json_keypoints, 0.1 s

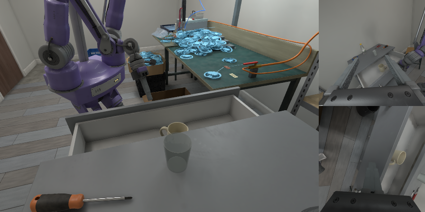R 366 -65 815, 48 -23 -84, 75 -39 54, 0. L 462 248 1231, 26 -95 -18, -95 -22 -21, 80. Camera 767 -623 1226, -44 70 -56, 86 51 -4
{"right": {"points": [307.7, -37.4, 916.5, 358.4, -60.9, 809.8, 373.4, -68.8, 820.5]}, "left": {"points": [430.4, 361.9, 1252.7, 414.0, 236.9, 1220.9, 509.2, 259.1, 1241.7]}}

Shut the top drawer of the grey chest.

{"right": {"points": [309.1, -39.9, 905.5, 359.1, -62.9, 798.4, 374.1, -70.9, 808.9]}, "left": {"points": [429.8, 361.4, 1252.9, 413.3, 236.4, 1221.2, 508.6, 258.6, 1242.1]}}
